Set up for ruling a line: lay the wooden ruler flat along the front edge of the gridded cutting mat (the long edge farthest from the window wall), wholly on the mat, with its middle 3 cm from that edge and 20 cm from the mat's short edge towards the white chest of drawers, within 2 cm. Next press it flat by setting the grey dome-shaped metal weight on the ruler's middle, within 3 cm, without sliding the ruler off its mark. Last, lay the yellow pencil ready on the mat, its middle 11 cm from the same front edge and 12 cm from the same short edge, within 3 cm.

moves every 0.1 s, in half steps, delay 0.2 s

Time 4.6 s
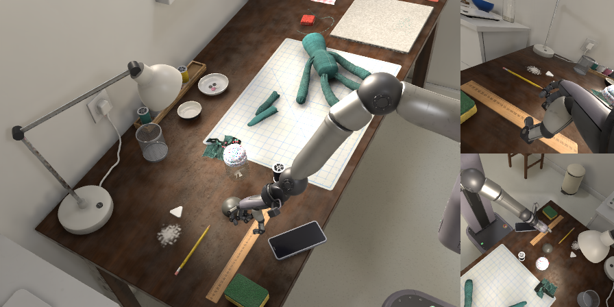C548 R474774422474587457414500551030t513510591i513568591m505537562r492534555e556684443

R490544472
R495542484e487542500
R499538491e491540510
R501526498e496526511
Re498514506
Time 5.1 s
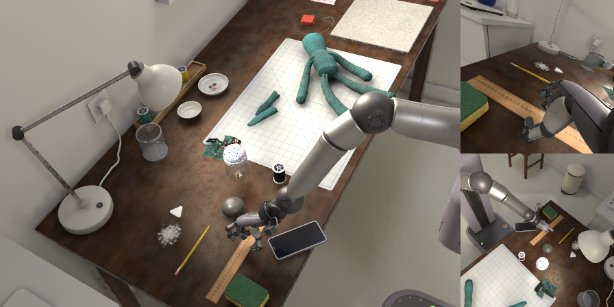C548 R471783415474587457414500552030t513510591i513568591m505537562r492534555e552692437

hold
hold
hold
R501502498
R501508498e499510508
R501512498e498516512
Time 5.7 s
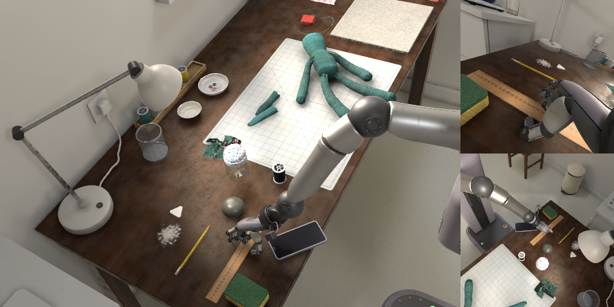C548 R471787415474587457414500552030t513510591i513568591m505537562r492534555e551695438

R500512500e500516515
R502512501e497518510
R503512499e500512506
R503514499e499514504
R501512498e497514501
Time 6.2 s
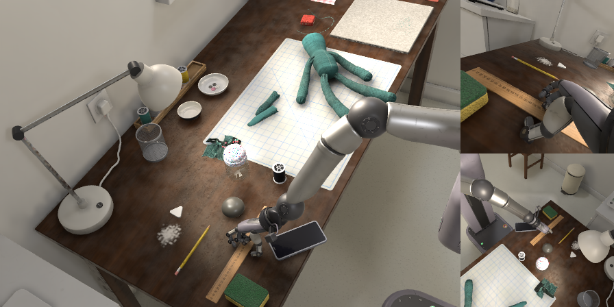C548 R471789415474587457414500552030t513510591i513568591m505537562r492534555e551698440

R501498498t499500500
Ri499501500
Rt498499500
hold
hold
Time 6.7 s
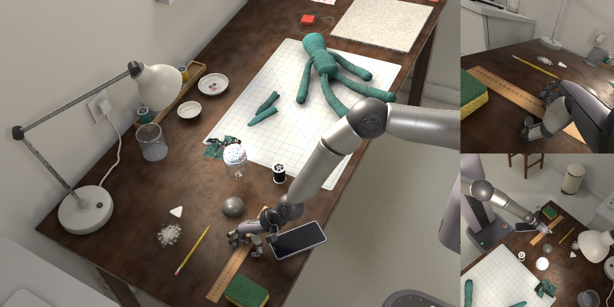C548 R471790415474587457414500552030t513510591i513568591m505537562r492534555e551699441

Rt499499500
Rt500505500i500495500
Ri501495500
hold
Rt501504500i501495500
Ri501495500
Ri500495500
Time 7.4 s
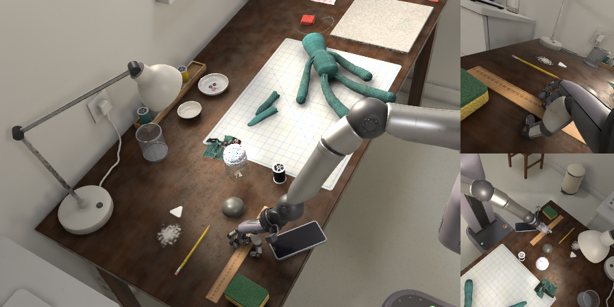C548 R471790415474587457414500552024t513514591i514564591m505537562r492534555e551698441

Rt500502500i500495500
Rt500502500i500495501
Ri500498501
Rt500501499i500498499
R501502498t500503499i501497498m500500497r500500498
hold
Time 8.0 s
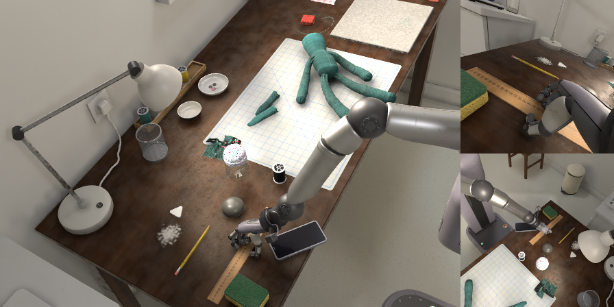C548 R471789415474587457414500552018t514517591i514559592m505537562r492534555e551698441

Rt500505498i501494498r500500497
Rm500500497
Rr500500498
Rm500500497r500500498
hold
Rm500500498r500500498
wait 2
R500492500m500501499r500501499
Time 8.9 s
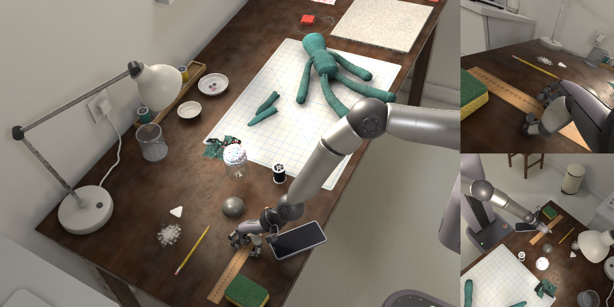C548 R471790415474587457414500552018t514517591i514559592m505537556r492534551e551699441

R500484500
R500470500e504480506
R503458499e507468504
R503452499t500504499r500501499e508462501
R501452498e509460492
R501466498e506472494
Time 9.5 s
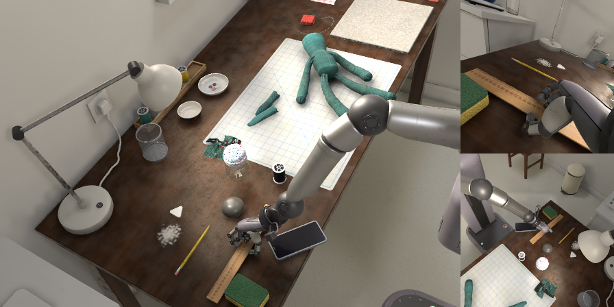C548 R471786415474587457414500552018t514518591i514559592m505538554r492535549e552696441

Re503486497
hold
hold
R500498500
hold
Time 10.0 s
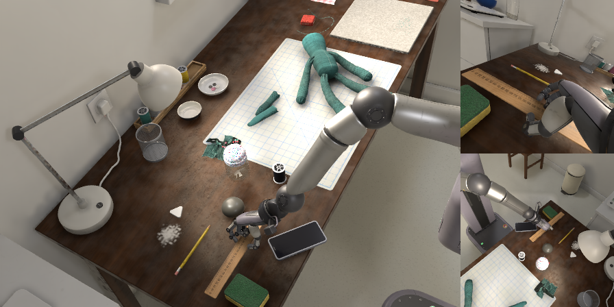C548 R471780415474587457414500552018t514517591i514559592m505538554r492536548e553690440

R505488504
R513472512
R528452530
R546434548
R564430569
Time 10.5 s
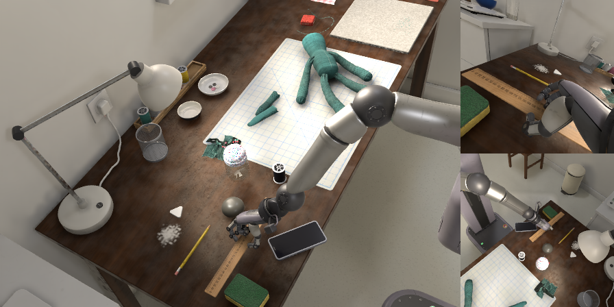C548 R472778416474587457414500552018t514517591i514559592m505538554r492536548e553689441

R576438583
R586456593
R590472598
R592484601
R594490601
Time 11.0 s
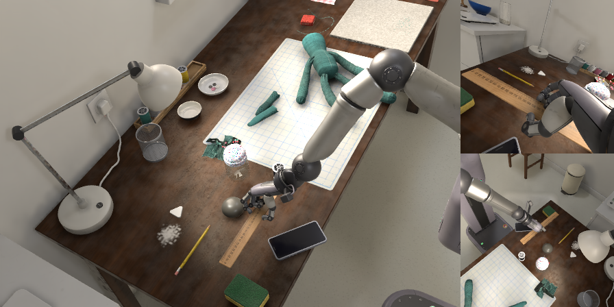C548 R482767428474587457414499552018t514517591i514559592m505538554r492536548e565676456

R594492599
R594494599
R594496599
R594498601
R594500601
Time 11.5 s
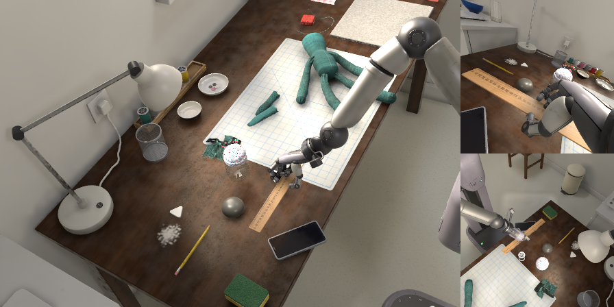C548 R501764449474586457414499552018t514517591i514559592m505538554r492536548e584674476

R592502601
R592506599
R592508599
R592510599501498498500
R592512601
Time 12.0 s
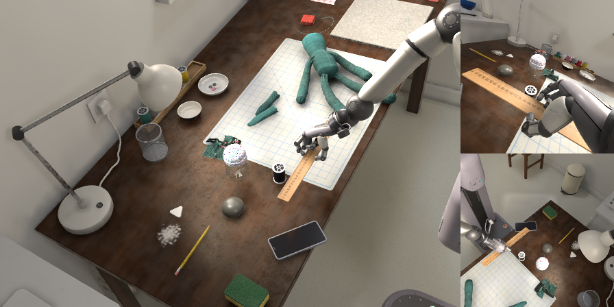C548 R522764473474586457414499552018t514517591i514559592m505538554r492536548e608676487

R590518598
R587528595
R581542587
R572558578
R560566563
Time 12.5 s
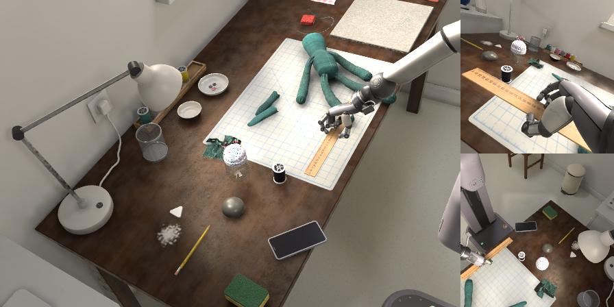C548 R541767494474587457414500551018t514517591i514559592m505538554r492536548e630684491

R544562548
R528546530
hold
R505510504
hold
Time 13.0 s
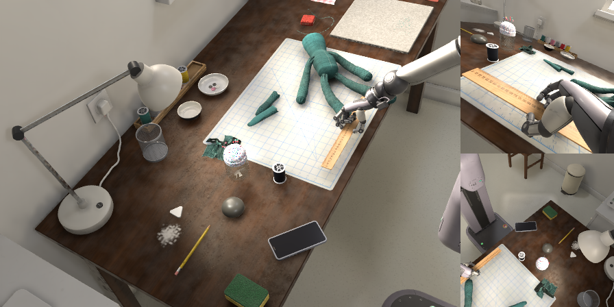C548 R553778507475587457414500551018t514517591i514559592m505538554r492536548e639696492

hold
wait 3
R497498497
R495498496
hold
hold
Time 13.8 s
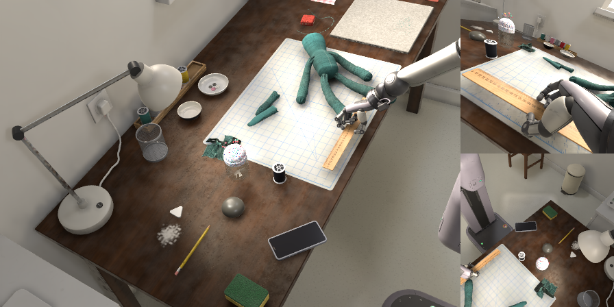C548 R554781508475587457414500551018t514517591i514559592m505538554r492536548e639698493

hold
R502508492500502500500
R504520487
R506532481
R506534481
R504532487
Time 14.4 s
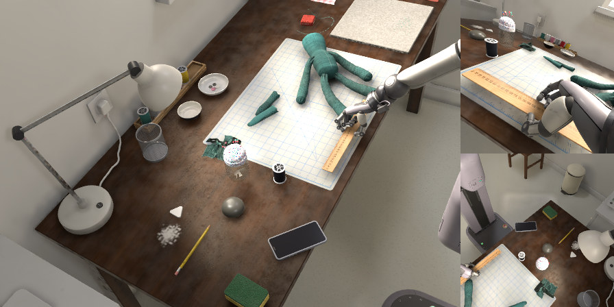C548 R554783507474587457414500552018t514517591i514559592m505538554r492536548e639698493

R502526492t499503499i501495498
R501516496t499501500i500498500
Rt500499500i500501500
Rt500498500i499502500
Rt500496500i499504500
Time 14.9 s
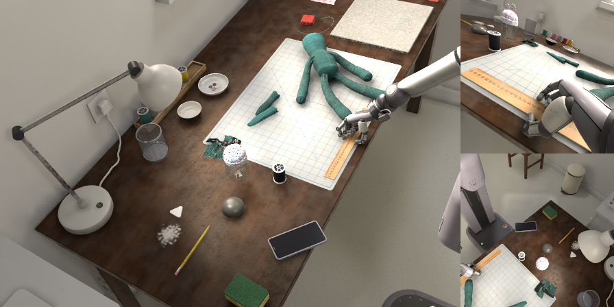C548 R555789505474587457414500552019t514517592i514559592m505538554r492536548e639703493

Rt498493500i499509500m500499503r500499502
Rt498495499i499507499m500499505r500499504
Rm500499506r500498505
Rt500500499m500500505r500499505
Rt501500500
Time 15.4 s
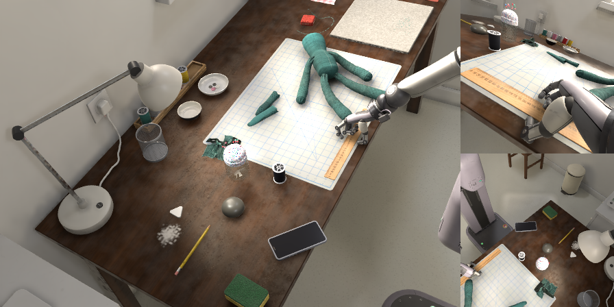C548 R555789505474587457414500552028t512511591i513566592m505537557r492535550e639703493

Rm500500502r500500502
hold
Rr500500501
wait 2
R499478497
R497456495t500497501i500504502
R489428488505504504500t500492507i500511511
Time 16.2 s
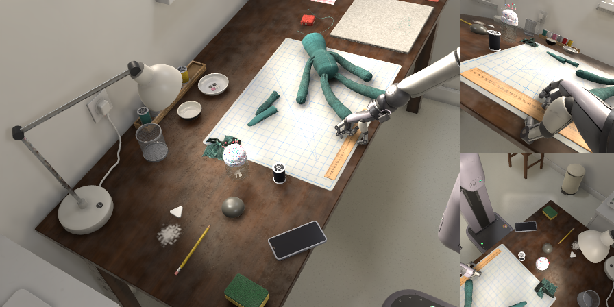C548 R555789505474587457414500552029t513511591i513568591m505536562r492534555e639703493

R479412474510508507500t500488512i500520512
R462404456517514512500t499482511i500517509
R445406436524518516500t500486506
R428426418528520517500e471452493
R414448407527518519500e443478507
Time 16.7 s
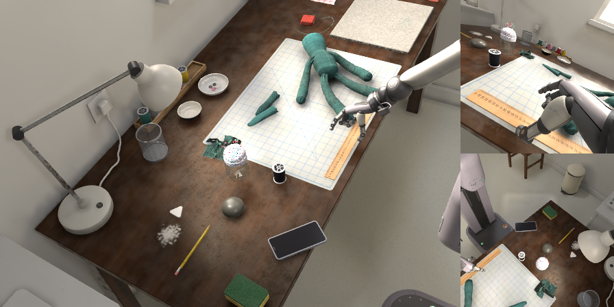C548 R551775502470587462416494555051t513499602i512587603m505536562r492534555e640693491

R408470401526518517500t500499500e419498518
R404482400524516516500e384504520
R403490397522516516500
R401492395522516517500
R399492394522514517500
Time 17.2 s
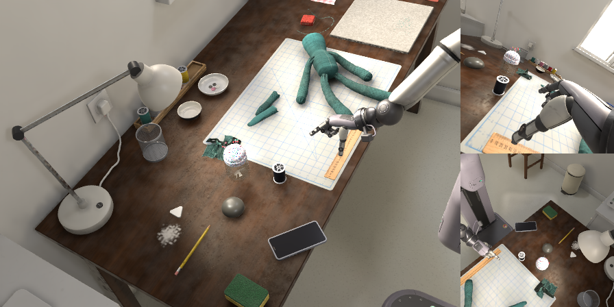C548 R534764484455588485426474562061t513489603i513589604m505536562r492534555e627686492

R397492396520514515500
R393494403519514506500
R388496412515512499500
R380498424511510487500e371504419
R375500437506508475500e394502418
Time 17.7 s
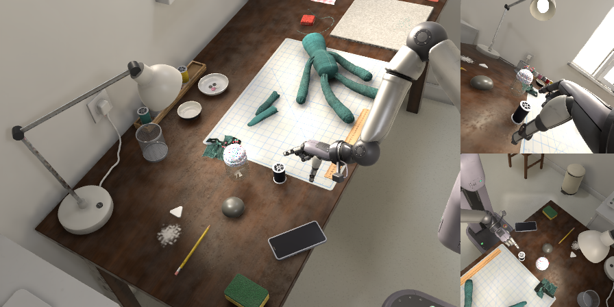C548 R511763462447584504437457564061t513489603i513589604m505536562r492534555e591686486

R378502455499506464500e416500423
R385504472493504458500e431502427
R394504485489504455500e440510432
R398506491487502454500e441526435
R398514491489502456500e438552432
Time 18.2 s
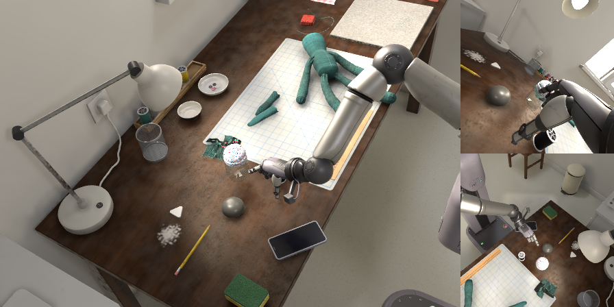C548 R486764452466594508432470567061t513489603i513589604m505536562r492534555e569687470

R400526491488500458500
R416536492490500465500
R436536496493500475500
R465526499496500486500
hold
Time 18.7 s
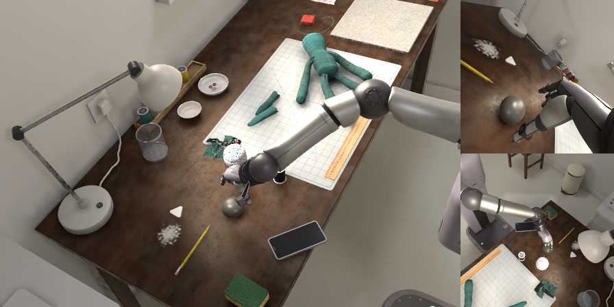C548 R468769450494600501428495569061t513489603i513589604m505536562r492534555e556698455

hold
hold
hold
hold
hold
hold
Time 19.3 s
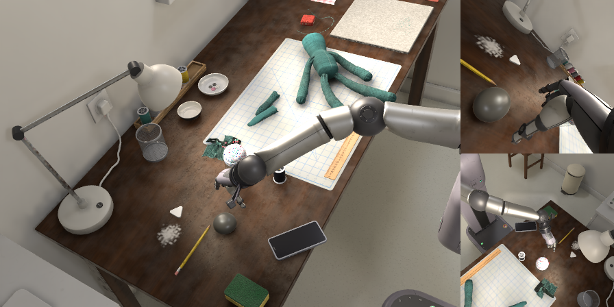C548 R464772450500600500428500569061t513489603i513589604m505536562r492534555e552706449

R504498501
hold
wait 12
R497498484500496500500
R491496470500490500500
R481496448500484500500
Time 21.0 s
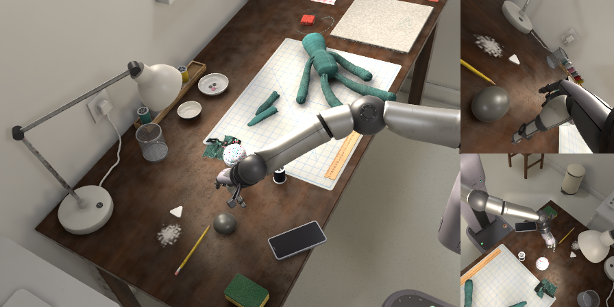C548 R464772450500600500428500569061t513489603i513589604m505536562r492534555e553705450

R476496438500480500500
R477498440500480500500
R482498452502484501500
R489498469502490501500
hold
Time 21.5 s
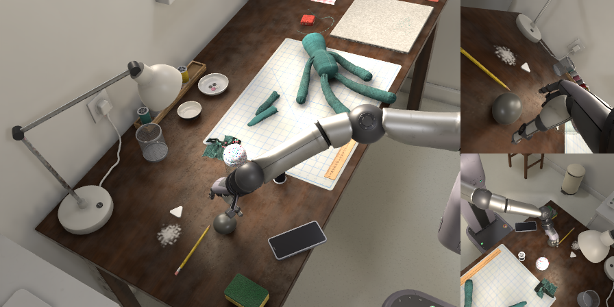C548 R461772441500600500421501561061t513489603i513589604m505536562r492534555e551708444

hold
hold
hold
R503514499
R503530499
R503548499
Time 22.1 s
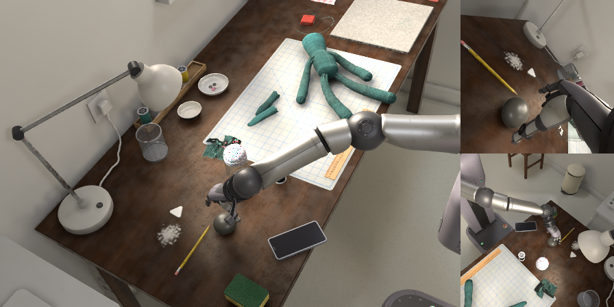C548 R459772437500600500418500558061t513489603i513589604m505536562r492534555e550709441

R500554500
R500556500
R502552501
R503542499
R501530498
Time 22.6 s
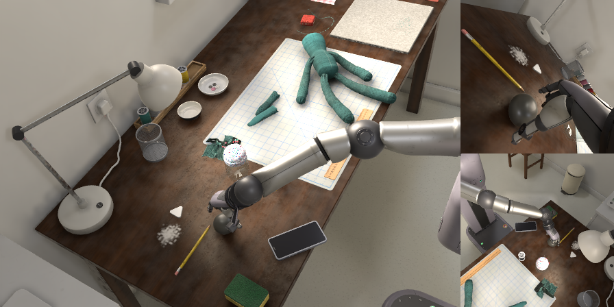C548 R459781437500600500418500558061t513489603i513589604m505536562r492534555e550715439

R501516498
hold
hold
Rt500505501i500496501
R503502499t500506501
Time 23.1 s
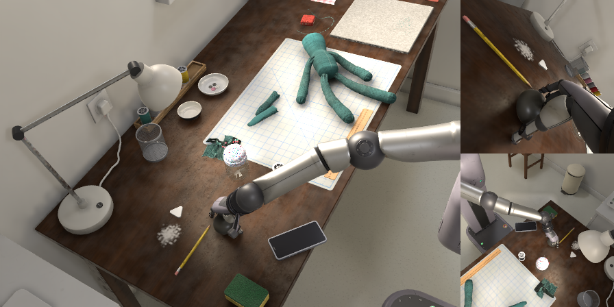C548 R459787437500600500418500558061t513489603i513589604m505536562r492534555e550720436

Rt500506501i500495501
Ri500493501
Ri500493500
R501502498i500494500
Ri500495500
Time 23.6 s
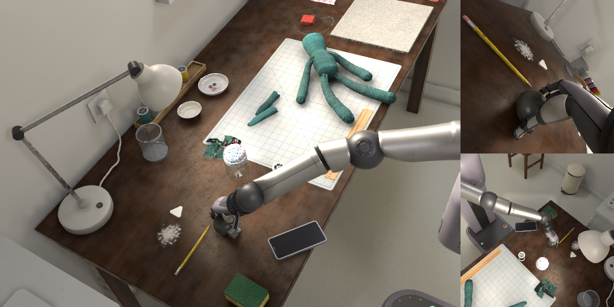C548 R459787438500600500418500558052t513495604i513583605m505536561r492534555e550720436

Rt500501500i500500501
Rt500503500
Rt500505500
Ri500501500
Rt500504500
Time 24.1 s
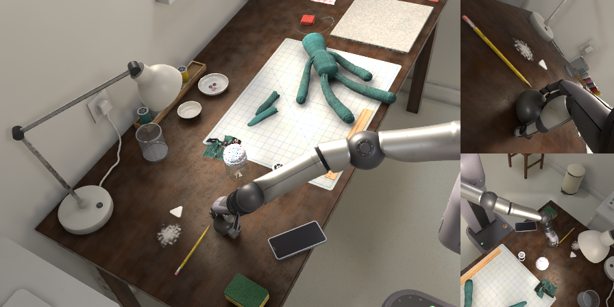C548 R459787438500600500418500558048t513497605i512580606m505536562r492534555e550720436

Rt500505500
Rt500505500i500501500
Rt500505500
Rt500505500
Rt500505500i500501500
Rt500505500
Rt500505500
Rt500502500
Rt501514500i501486502m500500499r500500499
Rt502527497i502472501m500500497r500500497
Rt503536494i503464498
Rm500500497
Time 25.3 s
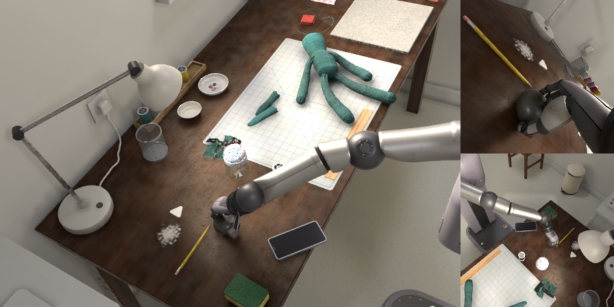C548 R459787437500600500418500558042t512504604i512580606m505537562r492534555e550720436

Rt502535493i502465496m500500497r500500498
Rr500500498
Rt503535492m500500497r500500498
hold
Rm500500498r500500498
R503500499m500500498
R503492499
R501484498m500501498r500501498
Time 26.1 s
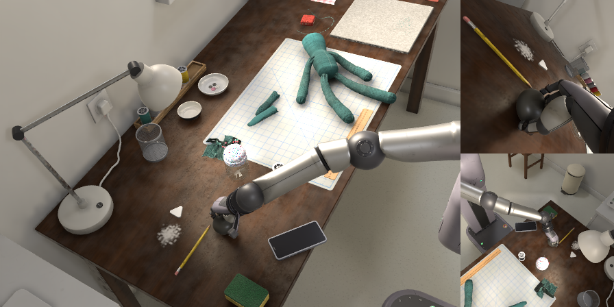C548 R459787437500600500418500558039t512506604i512579606m505537555r492534550e550720436

R500472500
R500462500
R502458501
R503462499r500501499
hold
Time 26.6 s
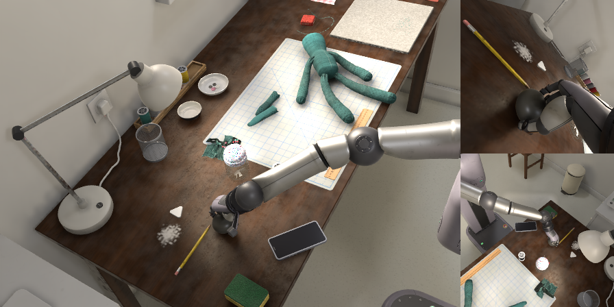C548 R459784437501600500418500558039t513506605i512579606m505538553r492535548e550717438

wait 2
R502494501
hold
R502492501499500502500
R506478502501500504500
R513458504501504509500
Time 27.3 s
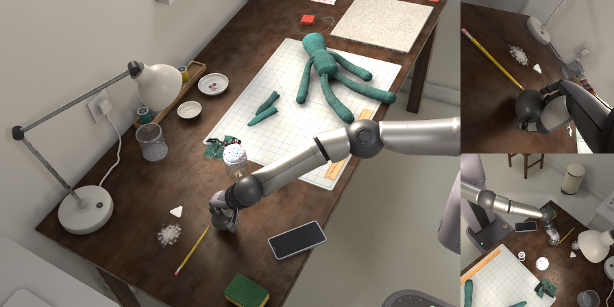C548 R459780437500600500418500558039t513506605i512579606m505538553r492536547e550714440

R530432512503506516500
R548418520505510523500
R574420532506512527500
R596434541507514530500
R614456551505514529500t501534493r500501500
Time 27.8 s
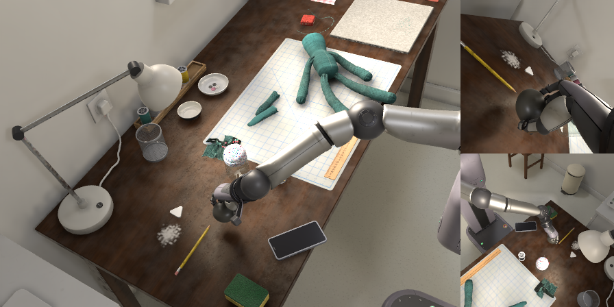C548 R462771439493600502420493560039t513506605i512579606m505538553r492536547e552702448

R625476555505512529500
R628488558506512527500
R628494558505512525500
R626494559503514522500e574478572
R625496563503514518500
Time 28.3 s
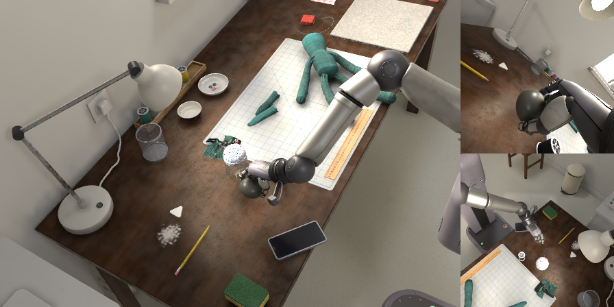C548 R484763450472596508429474566040t511506605i512578606m505538553r492537547e566683463

R622498566501514511500
R618502571501514504500t504536492
R613504574498514499500
R610506577496514492500
R607508580492516485500e605492546
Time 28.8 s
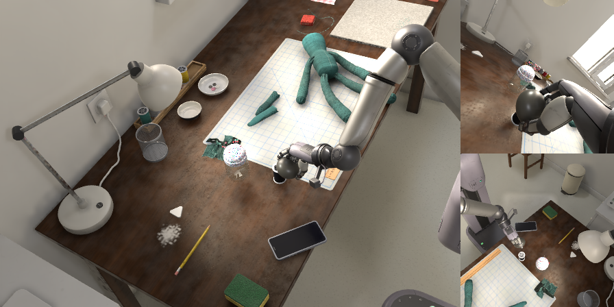C548 R509762464462592513440465572040t511506605i512578606m505538553r492537547e582679477

R604510583490516480500e610490537
R600512587487516475500e609490528
R598514588486514470500
R595514589484514470500
R593516589484514470500
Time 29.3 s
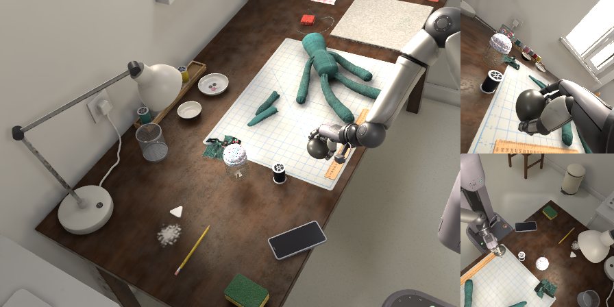C548 R531765482472596511445475580040t511506605i512578606m505538553r492537547e603677486

R586528580486514472500
R573542567489512475500
R555558551493510481500e507520511
R538564537496506486500e496536518
R524560522497504491500
